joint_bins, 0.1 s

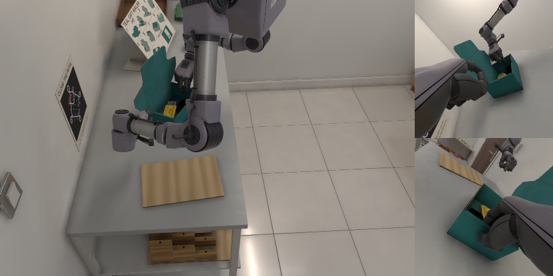R joints -5 -1 88 48 -85 -96, 318 -114 64, 0 21 -98, 0 98 21, 3, tips 14 39 123, 21 57 125, 5 57 125, -12 41 58, -27 39 53. L joints -23 34 102 99 -61 -90, 292 244 146, 15 -43 -89, -30 84 -46, 0, tips 32 -78 95, 26 -110 121, 5 -40 64, -11 -37 58, -27 -36 55. Torso joints 774. Base. Camera -367 1013 1110, 32 -62 -72, -90 -44 -2

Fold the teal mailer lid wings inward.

129 128 126 128 129 127 0 128 128 128 128 128 128 128 128 128 128 129 127 128 129 127 128 128 128 128 128 128 0 128 128 128 128 128 128 128 128 128 128 128 128 128 128 128 128 128 128 128
